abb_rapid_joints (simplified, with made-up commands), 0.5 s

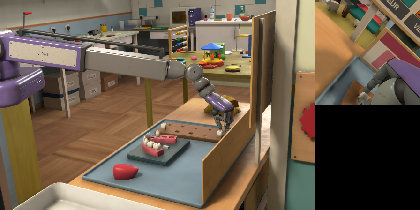R joints 1 80 283 -18 -46 30, 910 -39 41, 0 0 -100, 93 -38 0, 0, tips 15 36 122, 16 61 122, 6 37 87, -9 31 78, -18 33 70. Torso joints 676. Base. Camera 786 -1348 539, -9 95 -30, 100 8 -5
MoveAbsJ [0.8,80.0,282.5,-17.9,-46.4,29.9], v10, fine, tool0;
g_MoveTo 0.0;
Set_thumb [15.3,35.7,122.3];
Set_index [16.2,60.9,121.7];
Set_middle [6.2,36.7,86.9];
Set_ring [-8.5,31.0,78.2];
Set_little [-18.4,32.6,70.3];
Set_torso [675.9];
Set_base [0.0,0.0,0.0];

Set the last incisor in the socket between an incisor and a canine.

MoveAbsJ [0.8,79.9,282.9,-17.9,-46.4,29.9], v10, fine, tool0;
Set_thumb [14.5,39.1,122.3];
Set_index [16.5,59.8,121.5];
Set_middle [6.2,36.8,87.0];
Set_ring [-8.5,30.9,77.8];
Set_little [-18.1,32.9,70.9];
Set_base [0.1,-0.1,0.0];
